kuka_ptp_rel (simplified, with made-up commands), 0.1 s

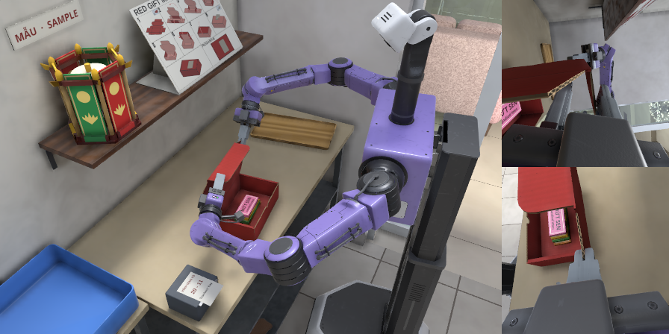R joints 84 46 90 80 -32 -72 -44, 586 -119 992, 2 71 -71, 100 -4 -2, 2. L joints 74 58 81 86 34 -64 -31, 564 145 1020, 21 -97 8, -28 2 96, 36. Torso joints 777. Base. Camera 76 1105 1947, 28 -72 -63, -94 -34 -3

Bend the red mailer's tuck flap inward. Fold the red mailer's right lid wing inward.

R: PTP_REL {A1 0.03, A2 -0.03, A3 -0.02, A4 0.03, A5 -0.04, A6 0.02, A7 0.06}
R: GRIP(0.0)
L: PTP_REL {A1 1.17, A2 1.04, A3 -0.76, A4 -0.76, A5 -1.03, A6 -2.27, A7 2.57}
L: GRIP(35.8)
